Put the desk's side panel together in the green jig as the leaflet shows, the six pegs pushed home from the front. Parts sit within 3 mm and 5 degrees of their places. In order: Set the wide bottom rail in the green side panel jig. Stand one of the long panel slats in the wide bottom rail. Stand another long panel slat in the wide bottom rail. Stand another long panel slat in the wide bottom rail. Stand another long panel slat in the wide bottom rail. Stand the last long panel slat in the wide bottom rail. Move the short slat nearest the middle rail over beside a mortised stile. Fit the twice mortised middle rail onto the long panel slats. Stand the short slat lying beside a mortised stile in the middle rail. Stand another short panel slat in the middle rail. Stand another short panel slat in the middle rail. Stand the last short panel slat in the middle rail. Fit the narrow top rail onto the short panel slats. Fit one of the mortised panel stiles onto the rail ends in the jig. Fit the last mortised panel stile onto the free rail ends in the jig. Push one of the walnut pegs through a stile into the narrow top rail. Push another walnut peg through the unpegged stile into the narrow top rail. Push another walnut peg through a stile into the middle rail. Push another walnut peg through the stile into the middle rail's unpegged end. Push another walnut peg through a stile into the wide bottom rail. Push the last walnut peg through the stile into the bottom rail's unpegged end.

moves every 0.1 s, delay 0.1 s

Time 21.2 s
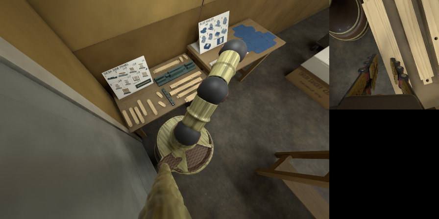C567 R597743405483598490483507598031e577590359

R509496489490532515500
R507495490490532516500
R505495490490532516500
R504496490490532517500
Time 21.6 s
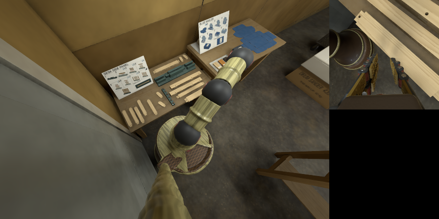C567 R601741402457590490525523594031e589599355

R503496491490532517500
R503497492491531518500
R501497492491531519500
R501499491492531520500
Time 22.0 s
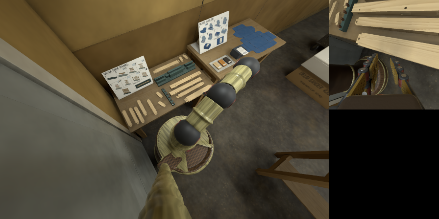C567 R602740399437578500553542574031e600607350

R501501492493530520500
R500505492494530521500
R500507493494529522500
R499511492495529523500
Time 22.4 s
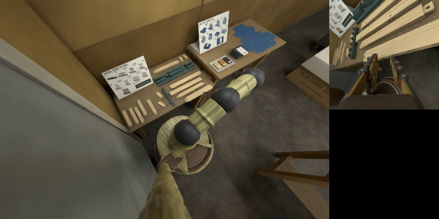C567 R603741396422557526562569537031e610616341

R499513493496529524500
R498517493497528525500
R497519493498527525500
R496521494500526525500
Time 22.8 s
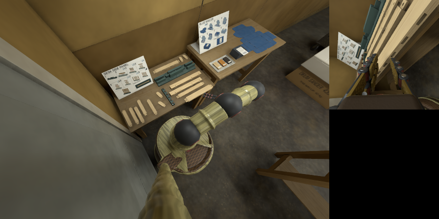C567 R603746394423532555544589509031e617630332

R497520495501525524500
R495519497501521522500
R494516500502516519500
R492510506502511512500
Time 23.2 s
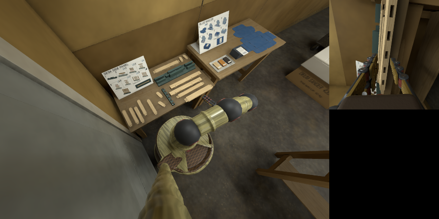C567 R602755393439508579512599499031e619648324

R491505510501506506500
R493500509501503502500
hold
R498500500500500500500
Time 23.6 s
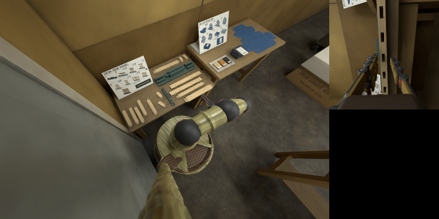C567 R600758395447500585500600500031e617656325

hold
hold
hold
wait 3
R498498500
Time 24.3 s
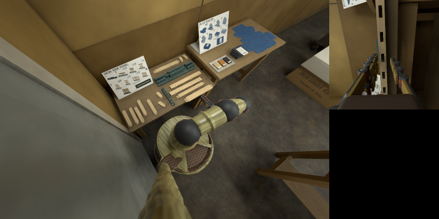C567 R599758396447500585500600500031e617656326

hold
hold
hold
R497498505
R494498511
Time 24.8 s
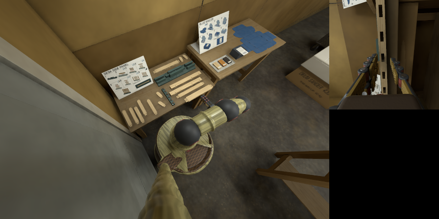C567 R599758396447500585500600500031e617656326

R491497516500501500500
R491497517
R492497514
R494497509500500499500
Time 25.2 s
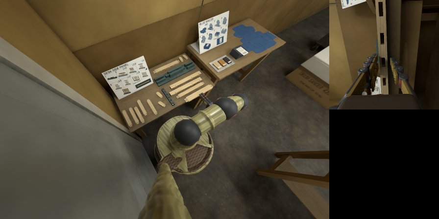C567 R596758402448500585500600500031e614656330

R497497504
hold
hold
R499498500500500500479
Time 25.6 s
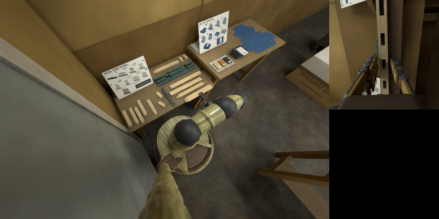C567 R595757404448500585501600500031e613655333

hold
hold
hold
hold
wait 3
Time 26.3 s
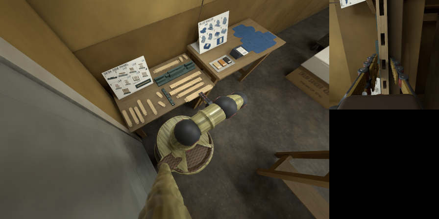C567 R595757404448501585501600500031e613655332

hold
hold
hold
hold
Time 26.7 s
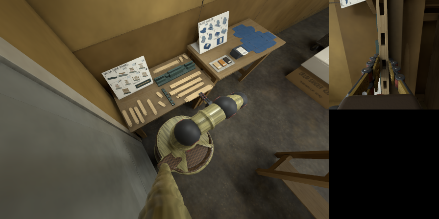C567 R595757404448500585500600500020e613655333

hold
hold
R502490497
R504479496499499501500
R505462500496495503500
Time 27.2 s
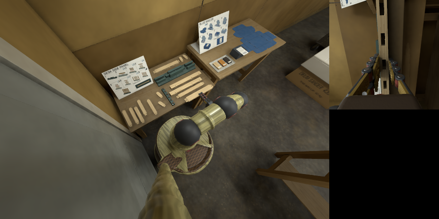C567 R595755403448501586500600499019e613654332

R503451506492489505500
R500443517487483506500
R496441525482479506500
R487444531478476504500
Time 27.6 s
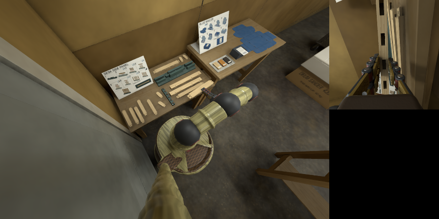C567 R596736408434508575494599484019e614634335

R477451533475475502500
R466461535473475498500
R459469535473476494500
R453476535474477490500
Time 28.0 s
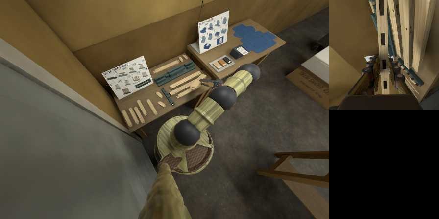C567 R586719421414530540506586449019e604613348

R449480535475479487500
R447483535476482482500
R447485534478485478500
R448485534482488474500
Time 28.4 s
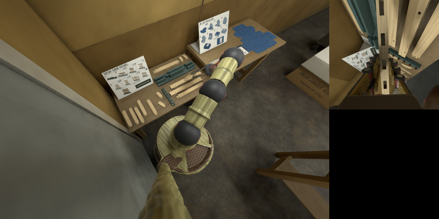C567 R565712435417556499540557428019e584605365

R449486535486491471500
R450488539490495468500
R452493541495499466500
R457500545502504466500
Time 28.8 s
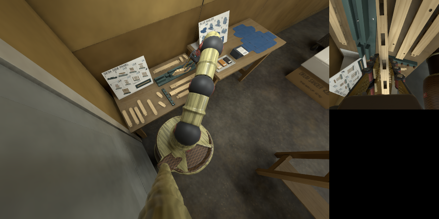C567 R544708450450583477565518426019e559598376

R463507548507508467500
R473515547511511472500
R481523542513511478500
R490526530512509486500
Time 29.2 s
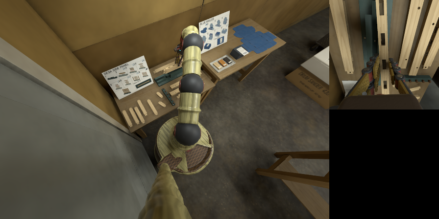C567 R532712468486598486560498420019e536598382

R495526517509506492500
R499520506505503496500
R501514500
R501507497
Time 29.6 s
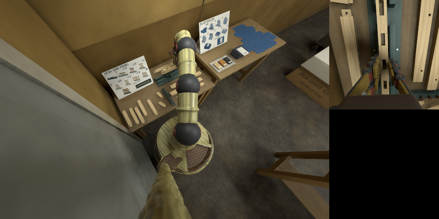C567 R529723477501600499552499415019e529604383

hold
hold
R501497498
hold
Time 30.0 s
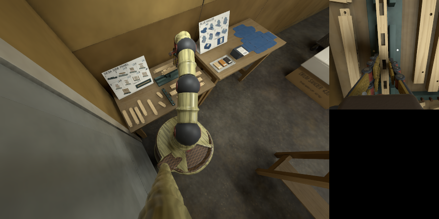C567 R529725477500600500552499415019e528605384

hold
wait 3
R500496498
R501496497
hold
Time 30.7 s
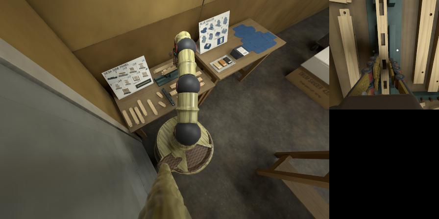C567 R529725477500600499552499415019e529605384

hold
hold
R501502497501501501500
R503507495
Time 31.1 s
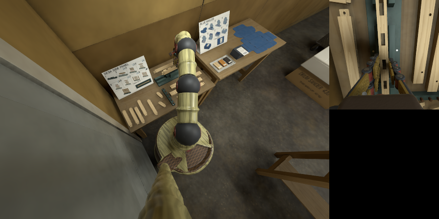C567 R529724476500600499552499415019e529605384

hold
R501500497
hold
hold
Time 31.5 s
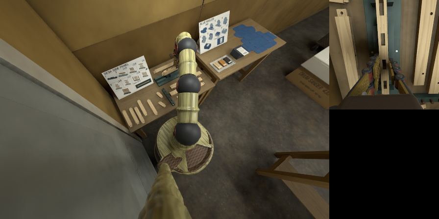C567 R530727476499600500552501414019e529605383

hold
R500499499
R500502499
R500503498
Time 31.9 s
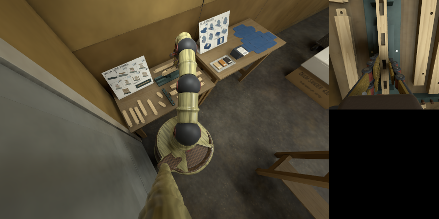C567 R530728476499600500552500414019e530605384

R500503498
R500502499
R500503499
R500503499
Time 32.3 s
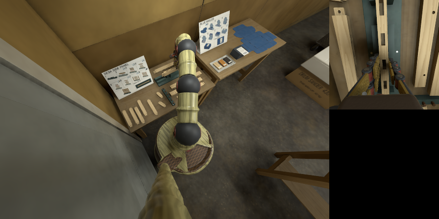C567 R530730476499600500552500414019e530607384

R500503498
R499503498
R499503498
R499503498
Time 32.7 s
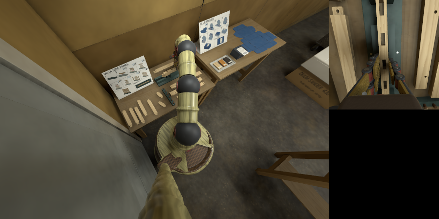C567 R530732476500600500552500414019e529609384

R500503498
R500501498
hold
R499499498
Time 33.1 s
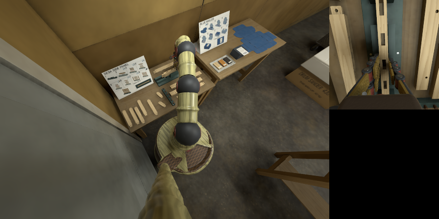C567 R530734476499600500552500414019e530610385

R499498498
R499497498
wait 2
R500498498500501500511
hold
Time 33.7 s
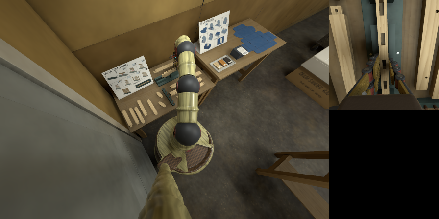C567 R530734476499600500552500414019e529610385

hold
hold
hold
hold
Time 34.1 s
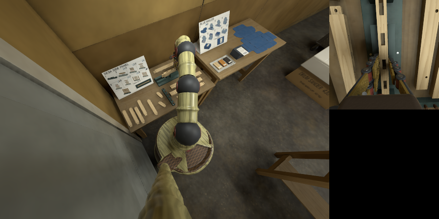C567 R530734476499600500551500414024e530610385

hold
hold
R500492498
R500482498
R496473492500499500512
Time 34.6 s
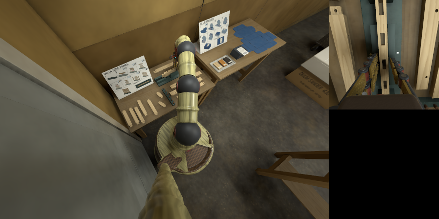C567 R530734476499600500551500414031e530610385

R491469480499496500500
R482474464498493500500
R475484450497490500500
R468496440495486501500
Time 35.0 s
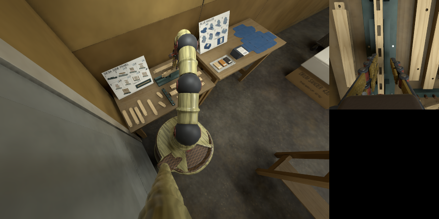C567 R528724471499600499554500416031e528596380

R466502438493482501500
R464506440492479501500
R464509441492476501500
R462511442491475502500
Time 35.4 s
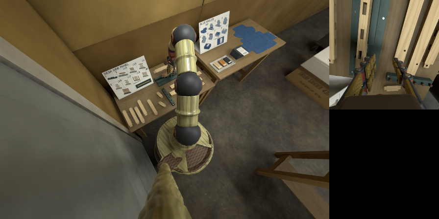C567 R513723445500600492574495432043e520583373

R461512443491474502500
R460514443491473502500
R460514444491472503500
R461514443490472503500
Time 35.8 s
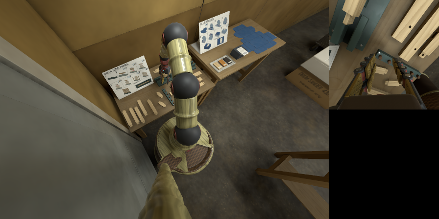C567 R500728424502598482591491460043e510579369

R462512443491472503500
R464509441491472503500
R465506440491471503500
R468503439491472502500
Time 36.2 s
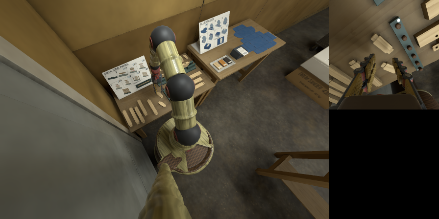C567 R483734398509595471600492505043e497580364

R471500441492473502500
R476499447493478502500
R480502456494484502500
R486506469495490502500
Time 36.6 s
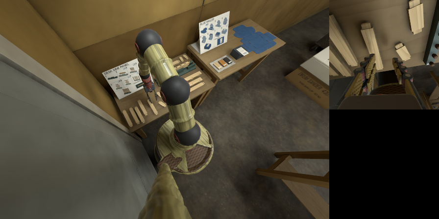C567 R471735375519592466591496542043e483578356

R493511483
R498511494498499501500
hold
hold
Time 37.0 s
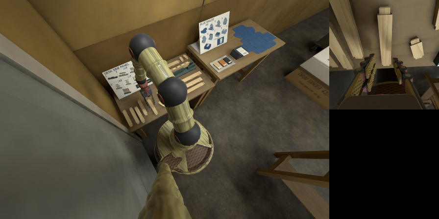C567 R467739366521591464586500551043e478581355

hold
hold
hold
hold
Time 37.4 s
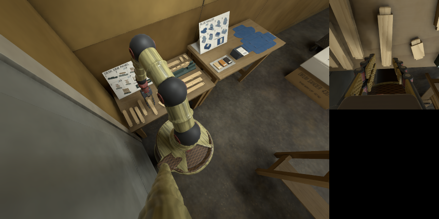C567 R467739366521591464586500551043e478581355

hold
R501499500
R501499501
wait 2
R501499500
hold
R502500499
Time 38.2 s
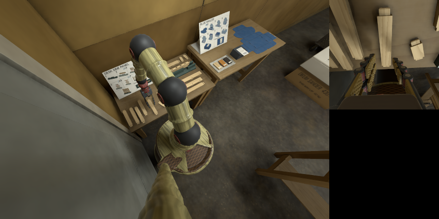C567 R468740367521591464586500550043e478582355

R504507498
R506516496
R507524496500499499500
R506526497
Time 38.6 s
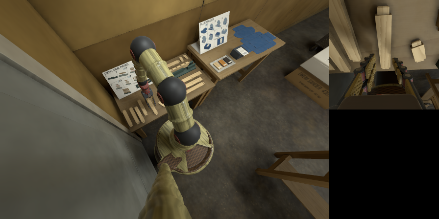C567 R469743366521591463586500550043e477584357

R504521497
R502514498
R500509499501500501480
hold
